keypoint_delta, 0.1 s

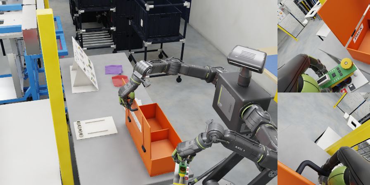R -24 947 1298, 11 99 4, -94 12 -32, 0, tips 13 40 123, 19 51 126, 6 48 122, -10 43 56, -22 41 51. L 233 998 969, 0 100 0, 98 0 -18, 26, tips 15 -29 124, 24 -70 125, 7 -70 125, -10 -43 56, -22 -42 51. Base. Camera 1257, 2 55 83, 100 -3 0

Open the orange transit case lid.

R496500498499500501499500501t496517493i500484493m499496498r500500500l501500500 L500498500486500503515500498t503465484i498519494m499517493r500501500l500500500
